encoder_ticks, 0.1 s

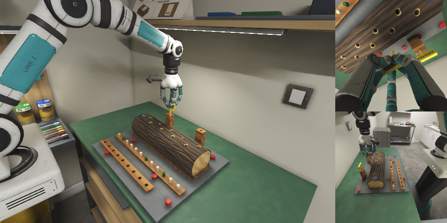R joints -2 33 80 0 67 2, 674 27 227, 0 0 -100, 100 1 0, 18, tips 0 -10 146, 10 -3 147, 11 18 147, -11 18 147, -9 -3 150. Torso joints 720. Base. Camera 132 -538 561, 62 66 -43, 74 -67 4
2020,2422,2959,2046,2809,2073,18,0,-10,146,10,-3,147,11,18,147,-11,18,147,-9,-3,150,720,0,0,2048

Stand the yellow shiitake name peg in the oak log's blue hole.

1965,2399,2998,2049,2795,2126,3,0,-6,144,5,0,144,10,13,145,-9,11,144,-2,2,146,720,0,0,2048
